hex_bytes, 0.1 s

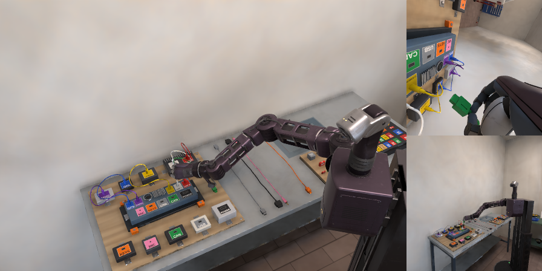R -178 1120 1083, -47 42 77, -87 -9 -48, 0, tips 14 31 91, 16 44 93, 6 38 52, -8 36 47, -18 35 43. Base. Camera 1311, -4 65 75, 100 6 0

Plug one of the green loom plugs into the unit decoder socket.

8B286E8278077E7812FE980080D7F38067F27E8800800800800800800800800800800800800
